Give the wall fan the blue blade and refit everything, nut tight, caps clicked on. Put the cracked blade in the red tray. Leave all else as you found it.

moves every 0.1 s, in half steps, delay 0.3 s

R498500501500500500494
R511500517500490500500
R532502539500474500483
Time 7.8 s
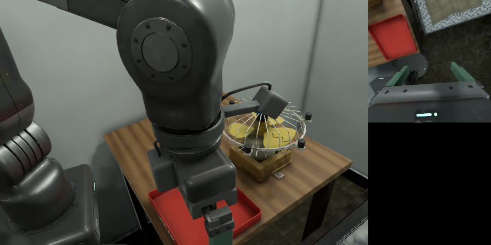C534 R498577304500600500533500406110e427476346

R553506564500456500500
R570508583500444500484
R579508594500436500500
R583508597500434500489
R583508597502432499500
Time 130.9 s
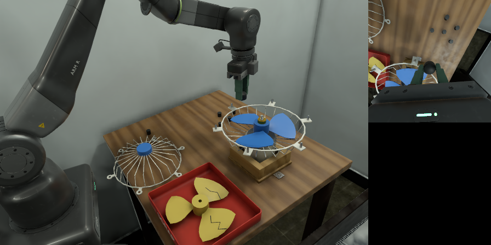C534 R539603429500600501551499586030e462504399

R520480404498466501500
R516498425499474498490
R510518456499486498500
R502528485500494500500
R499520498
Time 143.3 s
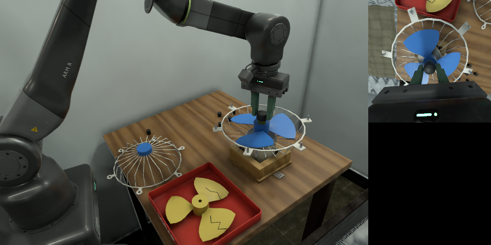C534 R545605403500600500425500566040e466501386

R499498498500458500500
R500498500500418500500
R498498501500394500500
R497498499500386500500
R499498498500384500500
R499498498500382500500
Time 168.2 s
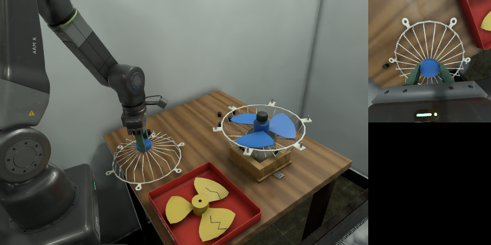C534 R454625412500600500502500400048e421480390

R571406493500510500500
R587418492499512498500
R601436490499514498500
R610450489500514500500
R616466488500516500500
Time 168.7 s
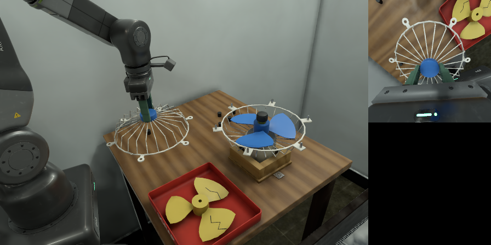C534 R471594411500600500494500400048e413474372

R618474488499516498500
R618478488501516497500
R618480488501516497500
R617482487499516498500
R617484487500516500500
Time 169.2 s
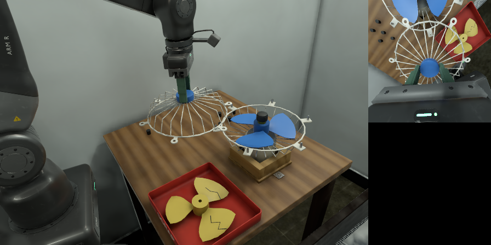C534 R499585408499600500481500402048e429479377

R618492488502518499500
R616504488501516497500
R595526489499514498500
R571544493500510500500
R538546497
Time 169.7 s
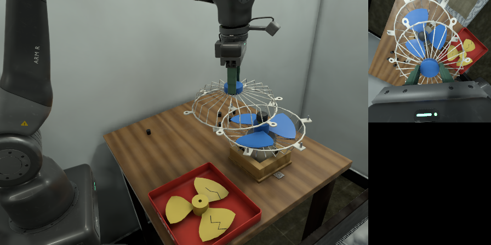C534 R535583404500600500464500407048e452490382

R511538498501502497500
R497520499
hold
hold
hold
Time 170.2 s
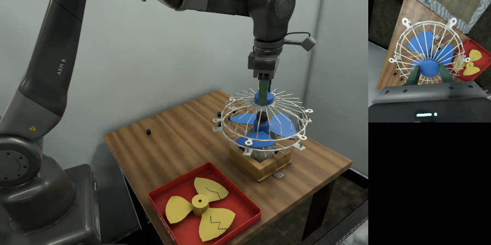C534 R545593403500600500459500409048e462497384

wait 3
R496496498
hold
R497498499
hold
hold
R497504499
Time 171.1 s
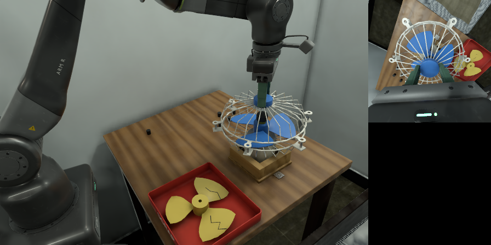C534 R545593403500600500459500409048e462497384

R497510499
R497512499
R497510499
R497506499
hold
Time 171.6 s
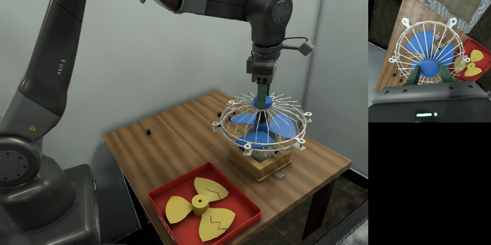C534 R545595403500600500459500409048e462498384

hold
R497506499
R497514499
hold
R497502499
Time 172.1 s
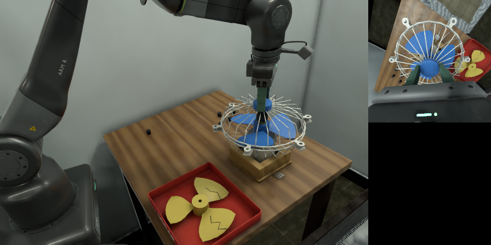C534 R545597403501600500459500409048e463498385

hold
R497500499
R497502499500500500522
hold
hold
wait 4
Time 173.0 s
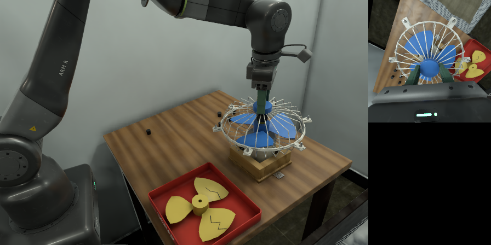C534 R545598403500600500459500409056e463499385

hold
R498470501
R498446508500494500495
R494446539500476500500
R490466573500458500489
R487494598500444500500
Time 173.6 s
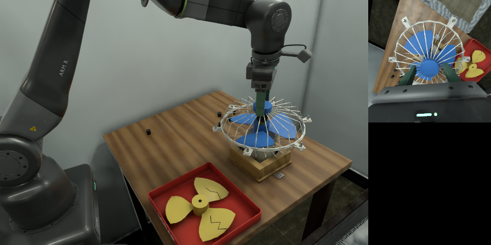C534 R545594404500600500460500408070e462497385

R485516610500438500493
R485530614500436500500
R486538611500436500494
R486542608500436500500
R488546607503436501495
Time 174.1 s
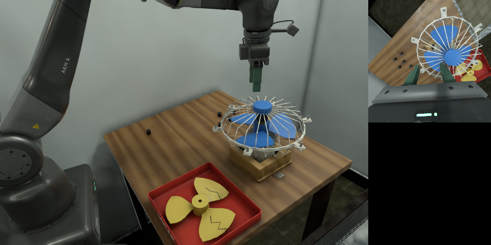C534 R542592430500600500511500401052e461502397

R487552606503438501500
R488558600500442500495
R488568593500446500500
R489578583502450499497
R491590568502460499500
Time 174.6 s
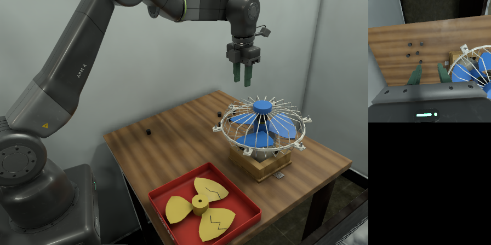C534 R539605457500600500561500421036e464517415

R493598552502470499500
R494594532502480499500
R497580514502490499500
R499554503
R499530498
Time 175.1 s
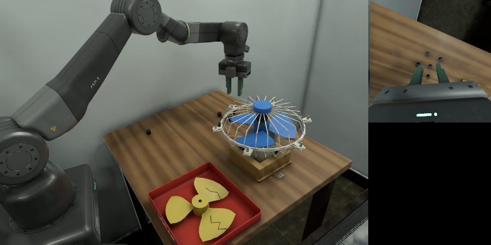C534 R537631477500600499587500451033e467537428

R499512498
R499502498
hold
hold
hold
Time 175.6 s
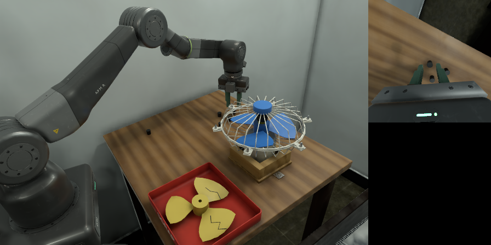C534 R537640478500600500588500452033e468542429

hold
R500496496
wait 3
R499516498
R499530498
R501530497
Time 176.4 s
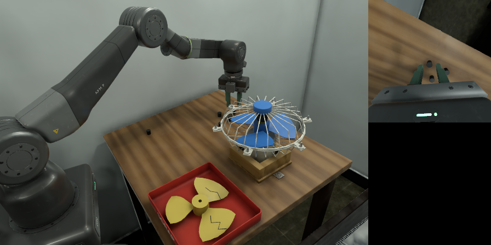C534 R537640478500600500587500452033e468541429

R501520497
R499508498
hold
R499498498500500500481
hold
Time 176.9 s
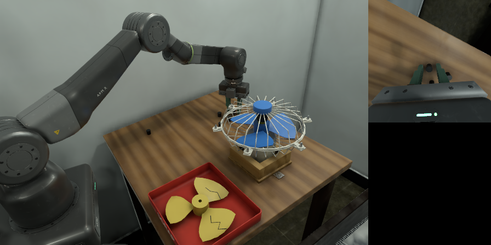C534 R537646478500600500587500452033e469545430

hold
hold
hold
hold
hold
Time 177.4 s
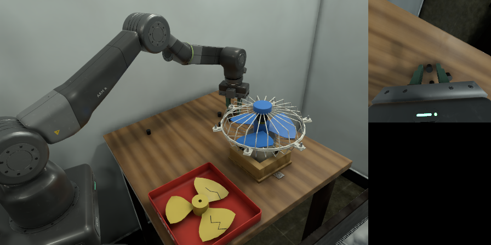C534 R537646478500600500587500452017e469546430

hold
R498468497
R498434497
R498402489
R498388478
R497382462
R494386447
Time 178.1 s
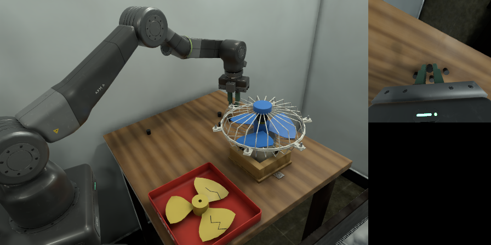C534 R537631476500600500587500452016e467538428

R493400426
R493412412
R492430398
R490444388
R490458381
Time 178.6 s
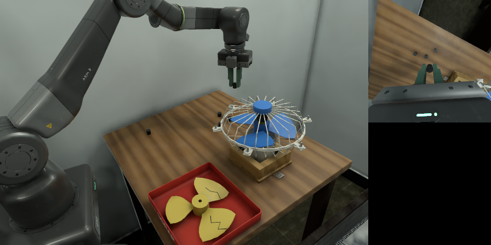C534 R536606461501600500587500452016e462515414

R491468378
R491472378
R491472378
R491474378
R490476376
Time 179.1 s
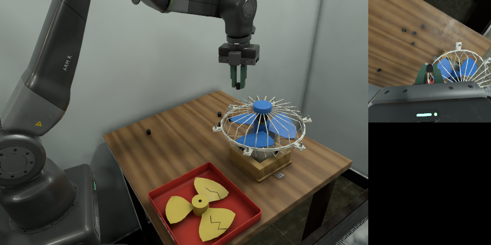C534 R533594426500600500587500452016e456497395

R490480376
R491486378
R489502379
R490522383
R492548410
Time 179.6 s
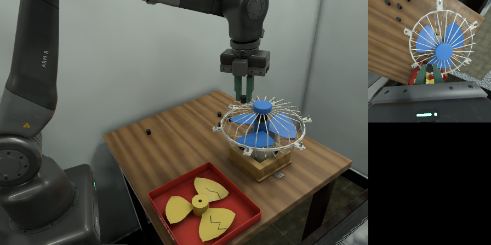C534 R531589392500600500587500452016e450488378

R496568441498500501492
R496564472498500501492
R497544492500500500492
R497520499
R497504499
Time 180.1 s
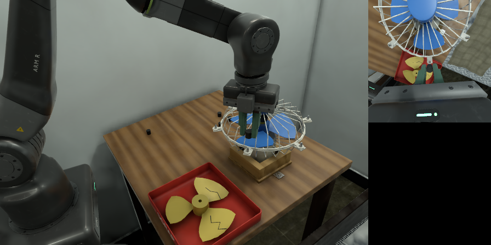C534 R529604374499600500587500452016e455489371

hold
R498498501
hold
hold
hold
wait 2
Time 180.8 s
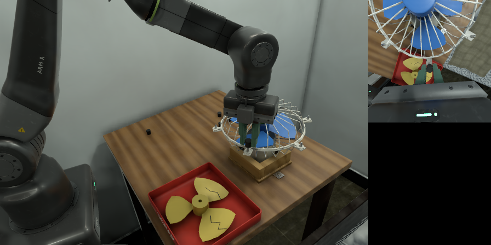C534 R529605374500600500587500452016e456490371

R498500501
R497500502
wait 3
R500508500
R497518499
R497524499
R497524499
R497526499
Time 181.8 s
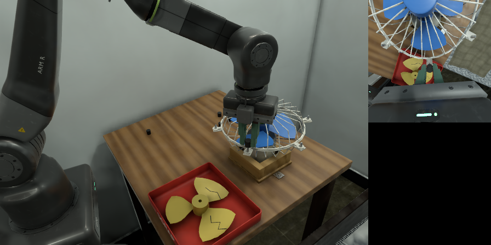C534 R529607375500600500588500452016e457491372

R497528499
R497530499
hold
hold
hold
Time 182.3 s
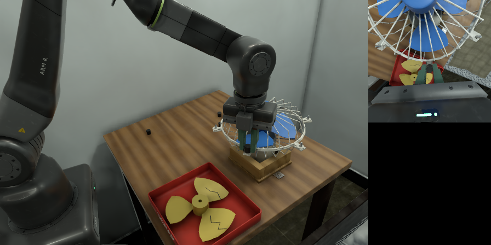C534 R529610375501600500588500452016e459492372

R497510499
R497496499
R497494499
R497492499
hold
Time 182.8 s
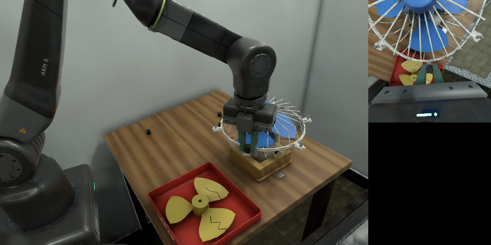C534 R529611375500600500588500452016e458492372

hold
R497492499500500500517
hold
hold
hold
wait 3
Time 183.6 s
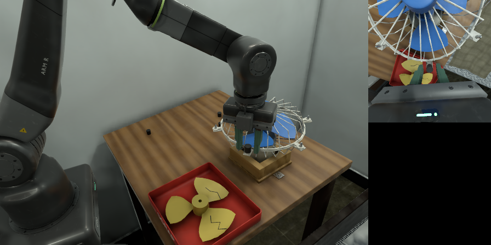C534 R529609375500600500588500452033e458491372

hold
R498472501
R495446503
R477438520499508498500
R456450542500516500500
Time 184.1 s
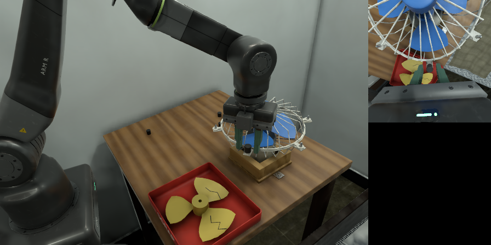C534 R529608375500600500588500452033e457491372

R433476566500524500500
R420502579500530500500
R415520583500532500500
R417530582500530500500
R416534580501530502500
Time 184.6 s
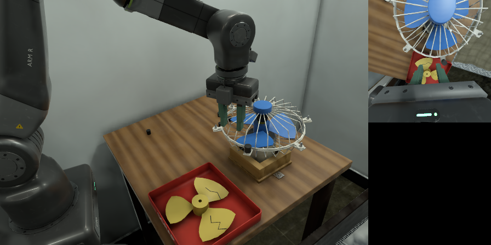C534 R516598388500600500578500437033e443484375

R417536579501530502500
R417538579502530499500
R417538579502532499500
R417536579501532502500
R419536580501530502500
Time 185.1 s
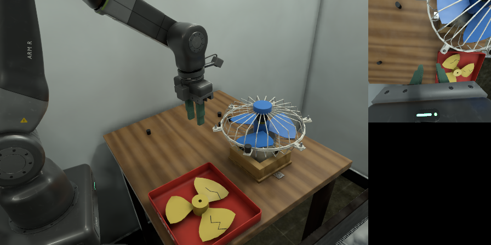C534 R491609413501600500554499416033e435483385

R419538580502530499500
R417540579502530499500
R419540578501530502500
R422542578501530502500
R424548577503530501500
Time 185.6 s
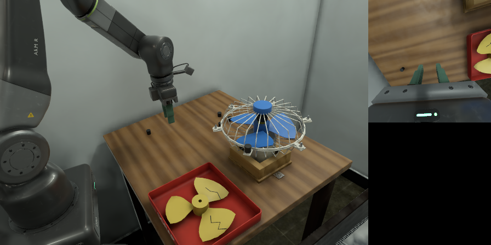C534 R471619432501600499531499405033e428485399

R426554573503528501500
R442558558501522502500
R463560538501514502500
R483546518503508501500
R495530503
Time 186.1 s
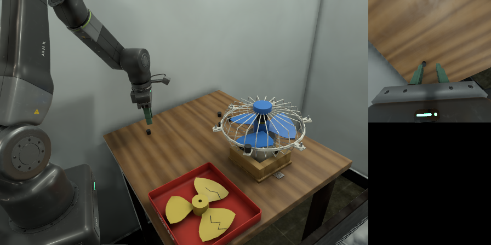C534 R451633452500600499505499400033e421494417

R499514498500500500500
hold
hold
hold
hold
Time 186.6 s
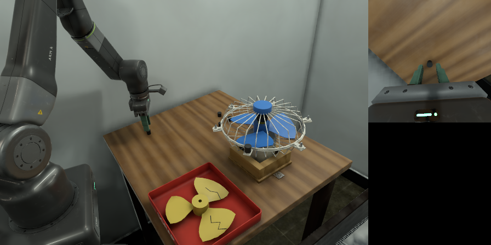C534 R449640455500600500502500400033e421499423

hold
R501498497
R502498496
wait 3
R499516498
R501532497
R501530497
R501518497
